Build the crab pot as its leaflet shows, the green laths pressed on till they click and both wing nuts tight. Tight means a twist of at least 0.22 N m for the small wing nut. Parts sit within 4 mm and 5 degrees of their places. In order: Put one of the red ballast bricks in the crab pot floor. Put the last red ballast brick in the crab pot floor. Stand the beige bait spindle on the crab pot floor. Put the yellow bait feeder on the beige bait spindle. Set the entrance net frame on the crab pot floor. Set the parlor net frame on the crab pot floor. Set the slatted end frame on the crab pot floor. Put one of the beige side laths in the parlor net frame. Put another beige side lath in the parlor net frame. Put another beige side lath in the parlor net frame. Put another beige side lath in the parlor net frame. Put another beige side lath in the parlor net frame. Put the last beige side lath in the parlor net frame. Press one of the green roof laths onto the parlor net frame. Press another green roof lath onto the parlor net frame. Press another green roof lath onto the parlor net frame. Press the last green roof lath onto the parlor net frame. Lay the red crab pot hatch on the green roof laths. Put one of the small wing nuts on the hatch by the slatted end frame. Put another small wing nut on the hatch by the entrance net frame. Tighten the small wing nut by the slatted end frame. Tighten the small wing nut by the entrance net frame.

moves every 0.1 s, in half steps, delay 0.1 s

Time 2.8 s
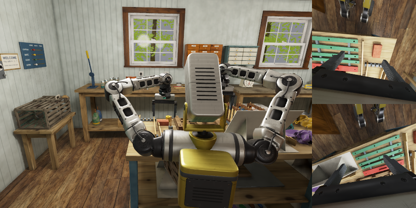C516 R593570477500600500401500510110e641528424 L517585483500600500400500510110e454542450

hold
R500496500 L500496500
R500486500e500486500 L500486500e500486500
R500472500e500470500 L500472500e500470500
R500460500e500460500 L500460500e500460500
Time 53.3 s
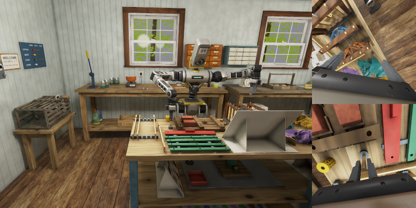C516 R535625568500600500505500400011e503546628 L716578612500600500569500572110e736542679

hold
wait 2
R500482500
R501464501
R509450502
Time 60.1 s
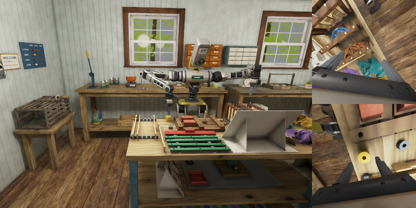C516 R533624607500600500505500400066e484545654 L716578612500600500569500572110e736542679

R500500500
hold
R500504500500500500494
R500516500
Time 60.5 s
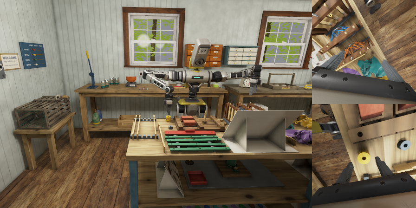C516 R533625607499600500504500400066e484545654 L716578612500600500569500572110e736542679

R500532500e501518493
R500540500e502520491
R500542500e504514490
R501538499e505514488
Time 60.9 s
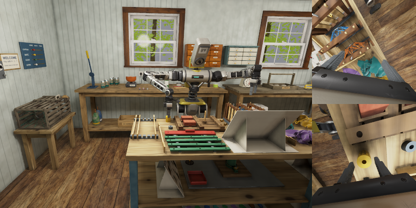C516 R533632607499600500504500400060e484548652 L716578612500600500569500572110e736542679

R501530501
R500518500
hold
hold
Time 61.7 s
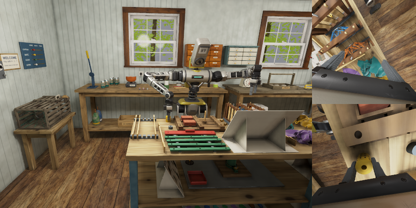C516 R533637607499600500504500400042e485550650 L716578612500600500569500572110e736542679

R500500500500500500490
R500500500500500500490
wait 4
R500482500
R503458500
R521434495
R545418489
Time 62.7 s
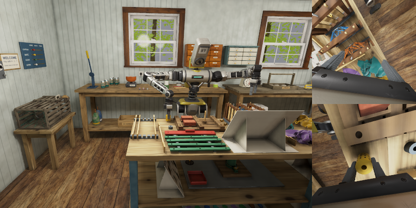C516 R533633607500600500504500400042e485549652 L716578612500600500569500572110e736542679

R574416481e534462450
R598422472
R610432470
R616440470
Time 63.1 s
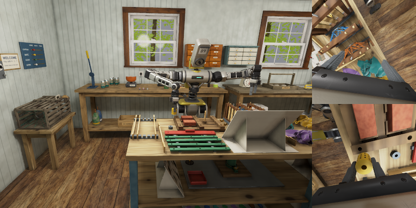C516 R548615603499600500504500400042e491542642 L716578612500600500569500572110e736543679

R620448468
R623452468e597466431
R624458467e607472438
R624464467e612480448
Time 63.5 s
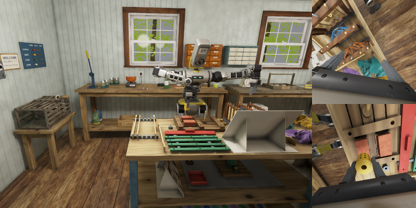C516 R575603596499600500504500400042e511534625 L716578612500600500569500572110e736542679

R622474470e614490457
R615484469e606498469
R587502476
R557518484
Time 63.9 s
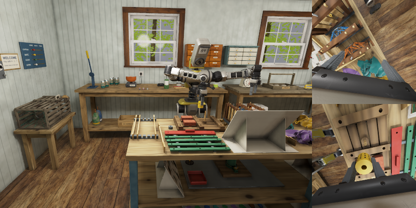C516 R601597588499600500504500400042e536531615 L716578612500600500569500572110e736542679

R528526490
R507524495
R499514499
hold
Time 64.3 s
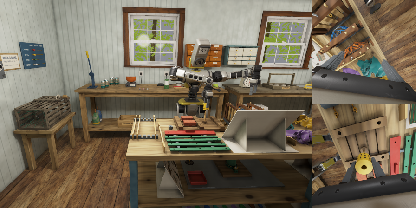C516 R609601586499600500504500400042e544535613 L716578612500600500569500572110e736542679

hold
R499500501
R499502501
R499502499
R499506499
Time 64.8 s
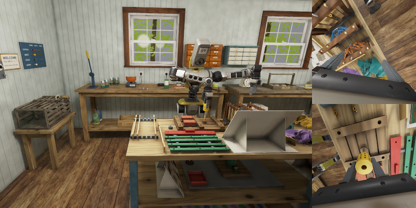C516 R609602586500600500504500400042e543535613 L716578612500600500569500572110e736542679

R500510500
R500510500
R500510500
R500510500
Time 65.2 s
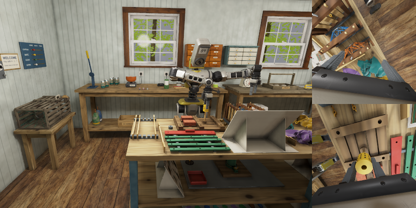C516 R609604586500600500504500400042e543536613 L716578612500600500569500572110e736542679

R500510500
hold
hold
R501500501
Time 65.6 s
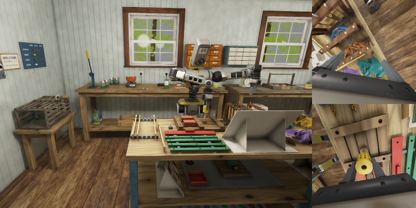C516 R609606586500600500504500400042e543537612 L716578612500600500569500572110e736542679

hold
R500500500
hold
R500508500
R500524500
R500544500
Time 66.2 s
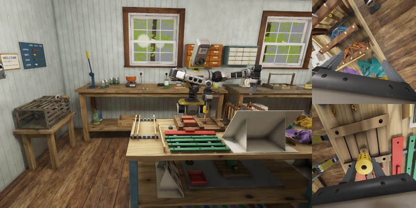C516 R609607586500600500504500400042e544537612 L716578612500600500569500572110e736542679

R500560500
R500566500
R499560499
R499546499
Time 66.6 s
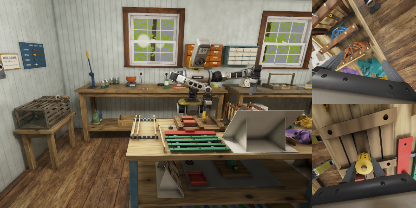C516 R609622586499600500504500400042e545545611 L716578612500600500569500572110e736542679

R500528500
R500514500500500500514
hold
hold
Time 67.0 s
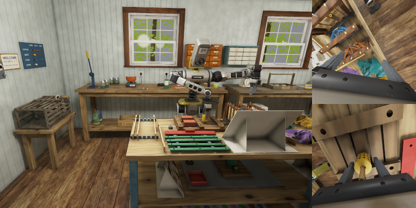C516 R609626586500600500504500400056e546548611 L716578612500600500569500572110e736542679

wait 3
R500482500 L500494497500492500500
R497462500 L501490496500482500500
R486442501 L501490493500468500500
R468430503e465454509 L501494487500456500500
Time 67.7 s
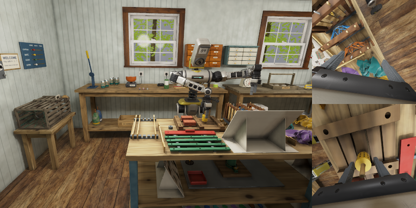C516 R609622586500600500504500400056e545545611 L716577611500600500564500577110e735541678

R435428503 L501498484500446500500
R404432505 L501500484500440500460
R387438508 L501502484500438500460
R384444511 L502504483500436500460
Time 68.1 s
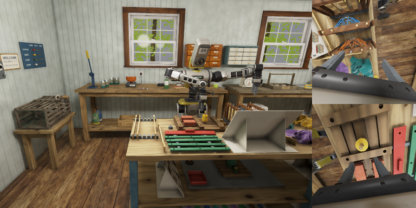C516 R595606587500600499504499400056e531536615 L716577608500600500530500596095e735539676

R383450513 L503506481500436500474
R380452516e405484563 L502506483499436499500e495486490
R379456517e410490570 L502506483499436499500
R378458519e416498575 L502508483499436501500
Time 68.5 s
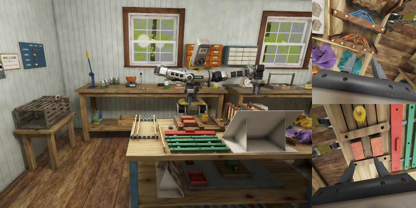C516 R566593590500600499504499400056e503531632 L717578604500600500475500597044e734536672

R378460522 L502510483500436500500
R378460525 L503510484500438500500
R377462526 L502510483499438499500
R377466529 L502512483500436500500
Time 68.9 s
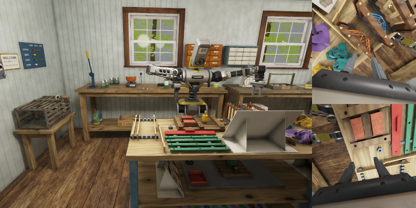C516 R543585595500600499504499400056e491533645 L717580601500600501437500578044e733535670

R377470532 L502514483500436500500
R378472533 L502514483499436499500
R390480530 L501516484499438499500
R408490527 L501518484500440500500
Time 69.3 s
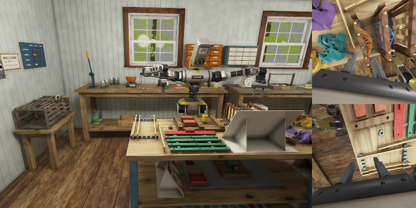C516 R517578602500600499504499400056e481540663 L718583597500600500408500539044e732534667

R434502519 L502520486500448500500
R461510510 L502522489500458500500
R482510505 L503526494500474500500e503518497
L501526499
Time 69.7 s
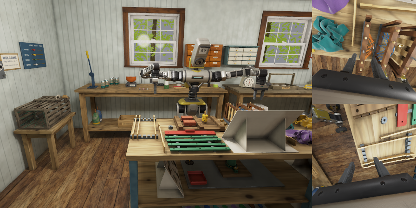C516 R502578607500600500505500400056e478545671 L718587594500600500400500500044e731535664

L501518499500498500500
hold
hold
hold
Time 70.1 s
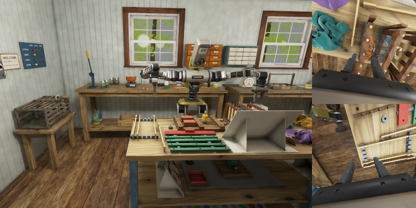C516 R501578607500600500504500400056e478545672 L718591593500600501400500496044e731537664

L501512501499500501494
L502524504
L502532504
L500536500
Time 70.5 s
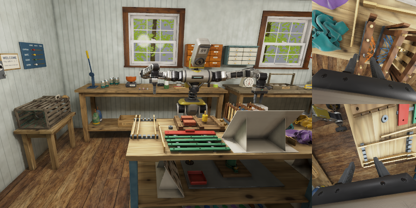C516 R501578607500600500504500400056e478545672 L718595594499600500400499496038e732539665

L500536500
L500534500
L500530500
L500526500
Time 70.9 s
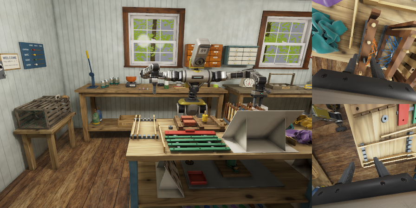C516 R501578607500600500504500400056e478545672 L718602594499600500400499496038e732540664

L500514500
hold
hold
L500500500500500500462
hold
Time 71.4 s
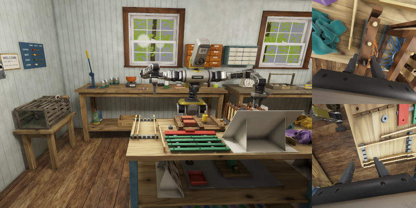C516 R501578607500600500504500400056e478545672 L718605594499600500400499496038e732541664

hold
hold
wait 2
L500484500
L500466500
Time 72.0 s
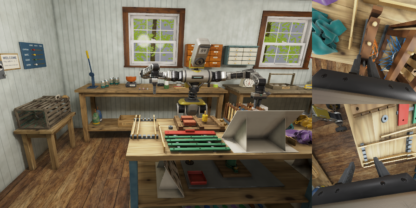C516 R501578607500600500504500400056e478545672 L718605594500600500400500496019e732541664

L500448500
L500432500
L497410497
L493392499
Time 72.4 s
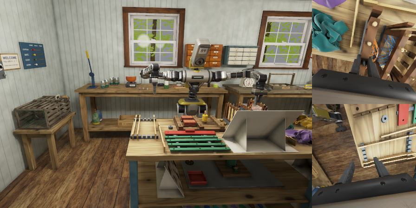C516 R501578607499600500504500400056e478545672 L718594594499600500400499495019e732539665

L477384498
L459384495
L433396493e473446473
L410414492
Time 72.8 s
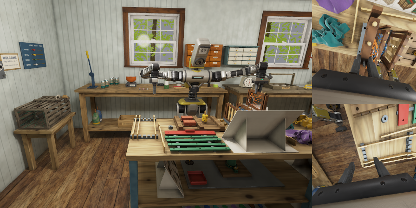C516 R501578607499600500504500400056e478545672 L713569593499600500400499496019e729532662

L395436491
L383458489
L376478488
L372492489e450464454
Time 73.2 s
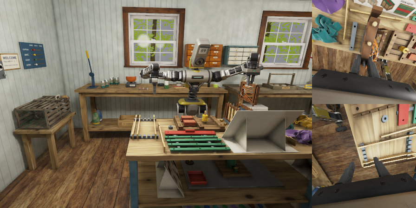C516 R501578607499600500504500400056e478545672 L691555592500600500400500495019e721521654

L373508488e445468453
L375520489e442476450
L381536489500500500500e441486449
L383550489e438494449
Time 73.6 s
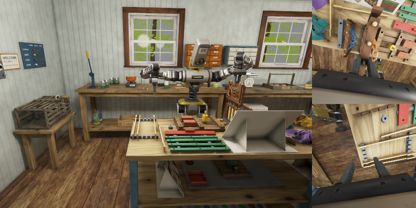C516 R501578607499600500504500400056e478545672 L663556589500600500400500495019e709514643

L393566490
L410582492
L442596493
L469600496
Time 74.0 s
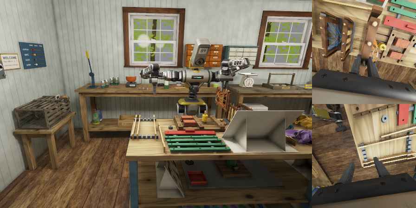C516 R501579607499600500504500400056e478545672 L640570588500600500400500495019e696515632

L490586499
L500564500
L501540499
L501526499
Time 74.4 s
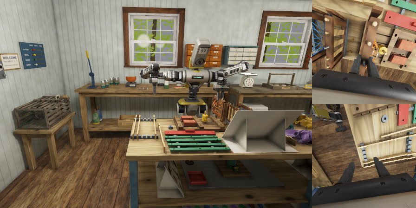C516 R501578607499600500504500400056e478545672 L635589587500600500400500495019e695523627

L500512500
hold
hold
hold
L500500500
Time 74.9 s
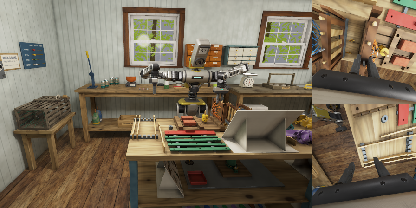C516 R501578607500600500504500400056e478545672 L635592587500600500400500495019e694524626

L499502501
L499506501
L500508500
L500508500
